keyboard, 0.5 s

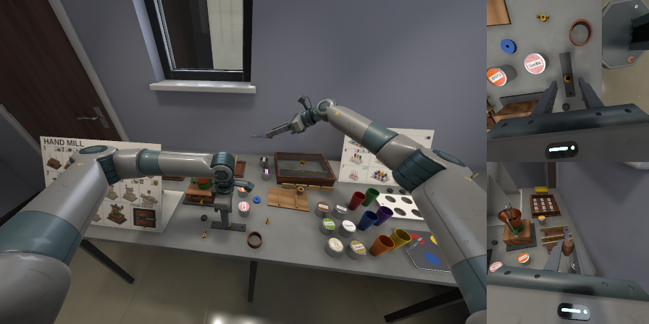R 131 370 701, -72 57 39, 48 0 88, 27. L -63 569 374, -1 100 0, -11 0 -99, 54. Base. Camera 640, 0 62 79, 100 0 0

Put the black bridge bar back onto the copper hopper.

R> x27 L> f8
